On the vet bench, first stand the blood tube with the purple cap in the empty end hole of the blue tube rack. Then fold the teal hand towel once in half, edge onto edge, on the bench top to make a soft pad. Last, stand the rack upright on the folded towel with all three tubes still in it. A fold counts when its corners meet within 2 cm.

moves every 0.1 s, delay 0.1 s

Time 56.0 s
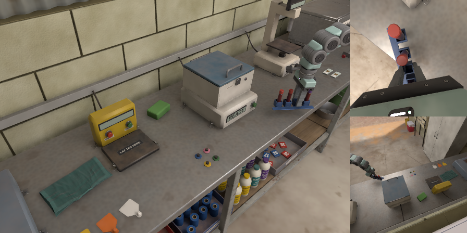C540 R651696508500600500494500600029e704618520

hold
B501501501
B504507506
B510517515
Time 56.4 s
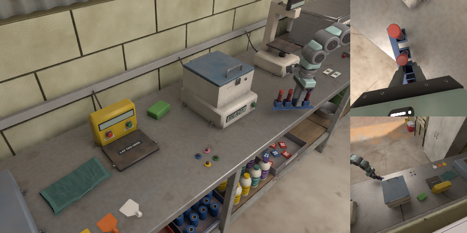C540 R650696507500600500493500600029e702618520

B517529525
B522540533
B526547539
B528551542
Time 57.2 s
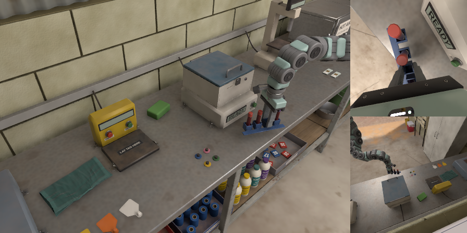C540 R599696466500600500471500596029e648618489

B513522519
B506510509
B503503503
B507501503
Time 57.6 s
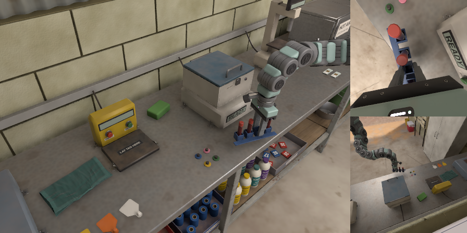C540 R592696458500600500467500595029e640618483

B515503507
B523507511
B530510515
B536511518
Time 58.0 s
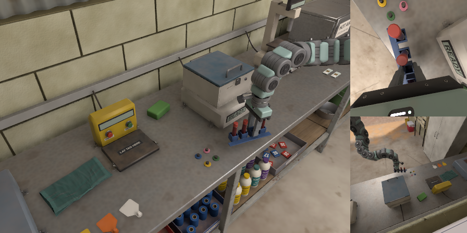C540 R582696456500600500464500593029e629618483

B542513520
B547514523
B552516526
B556517528
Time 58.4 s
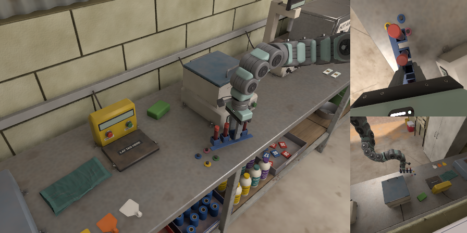C540 R559696451500600500458500591029e604618482

B559519529
B562520530
B564520531
B566520532
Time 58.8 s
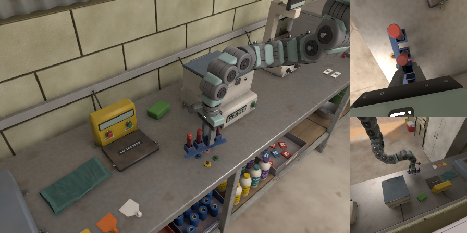C540 R529696442500600500450500586029e572618477

B566521533
B566521533
B565520532
B563519531
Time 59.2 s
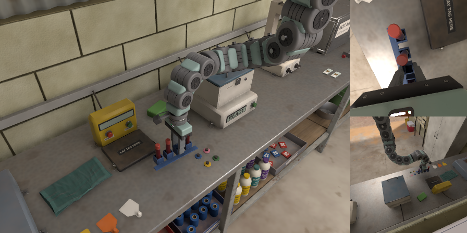C540 R499696429500600500441500581029e537618468

B560519529
B557518528
B553517526
B549515524
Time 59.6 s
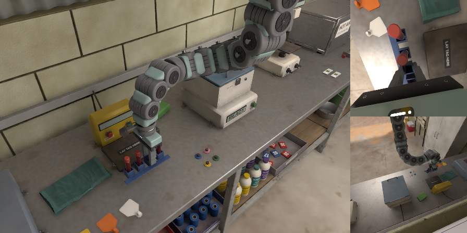C540 R473696415500600500434500575029e508618457

B544513521
B538511519
R501500500 B531509516
B525507512
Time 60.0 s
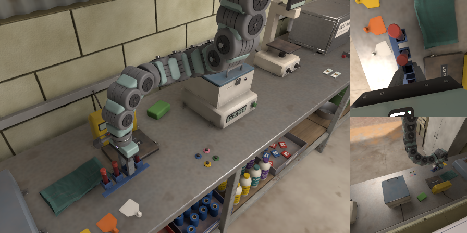C540 R457696405500600500430500571029e489618449

B518506509
B511504506
hold
hold
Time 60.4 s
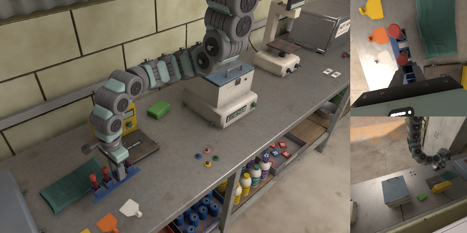C540 R452696401500600500428500570029e483618446

hold
hold
hold
R497500501
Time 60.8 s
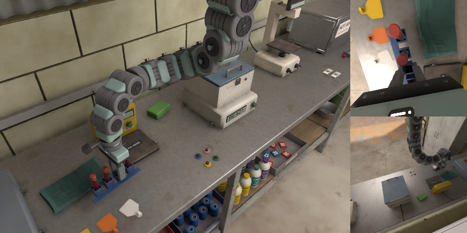C540 R452696401500600500428500570029e484618446

R493500502
R486501503
R479502504
R472503506
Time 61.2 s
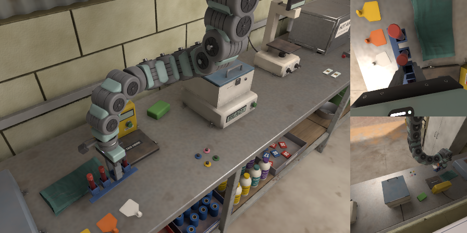C540 R447697402500600500428501570029e481618445

R466503508
R458504510
R451504511
R452504511
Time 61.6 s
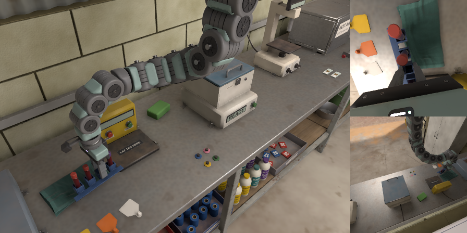C540 R430699406501600499428501570029e472617439

R456504510
R463504509501499502500
R470505507
R482511505
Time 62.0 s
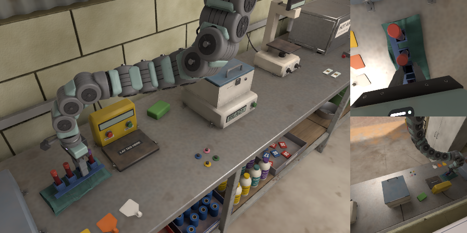C540 R414701410501600500428501569029e464615429

R489515502
R497517502
R499515501e500503490
R499511500e500501491
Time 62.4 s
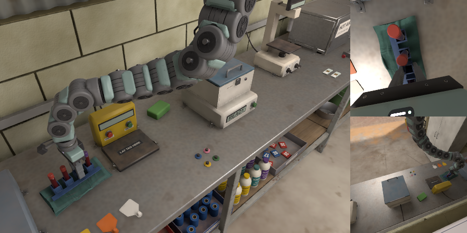C540 R411708411500600500428500569029e462616423

R499507500e501502496
hold
hold
R501501500
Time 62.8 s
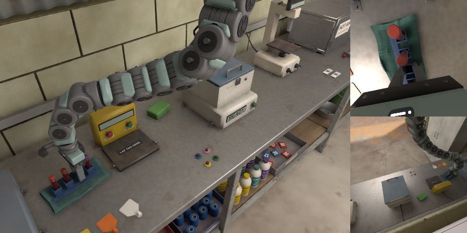C540 R411709411500600500428500569029e462617422

hold
hold
R500501500500500500523
hold
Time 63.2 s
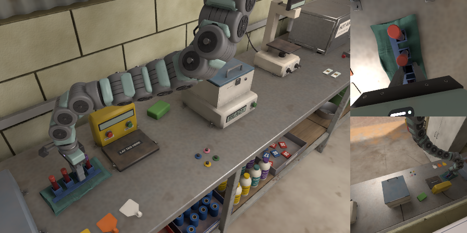C540 R411710411500600500428500569029e462617422

hold
hold
hold
hold
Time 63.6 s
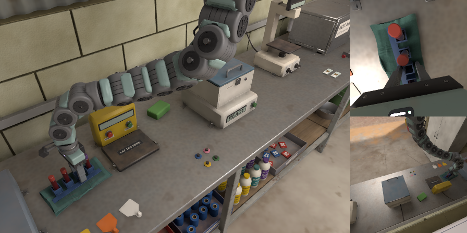C540 R411710411500600500428500569052e462617422

hold
hold
R500497500
R500493500
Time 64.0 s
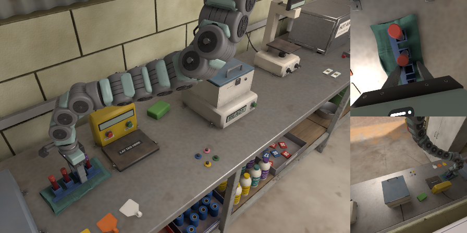C540 R411709411500600500428500569052e462617422

R500484500
R500474500
R499466501
R499461501
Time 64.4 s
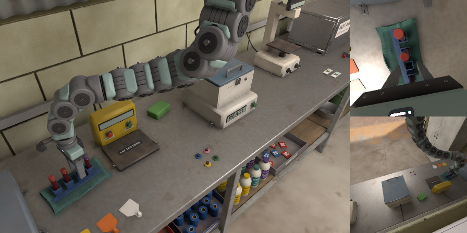C540 R411699410499600500428499569052e462613428

R501463501
R500468501
R499476500
R500485500
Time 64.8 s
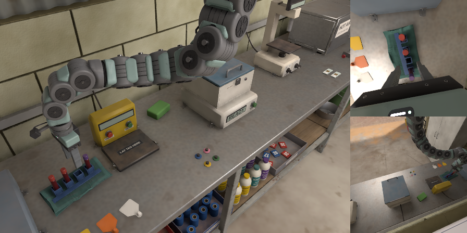C540 R411686410499600500428499569052e462607433

R501492501
hold
hold
hold
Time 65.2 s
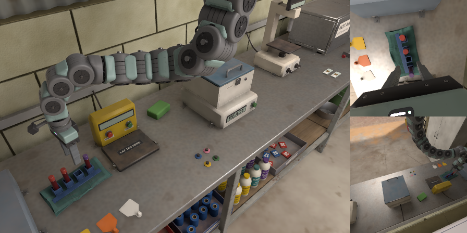C540 R411684411500600500428500569052e461606433

hold
hold
hold
hold
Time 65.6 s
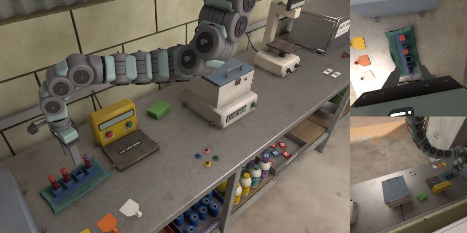C540 R411684411500600500428500569052e461606433

hold
hold
hold
hold
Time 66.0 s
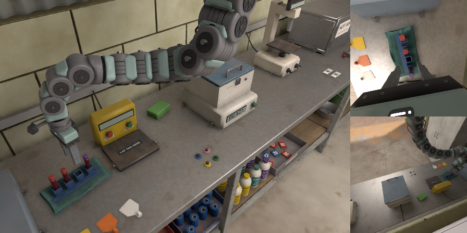C540 R411684411500600500428500569052e461606433

done
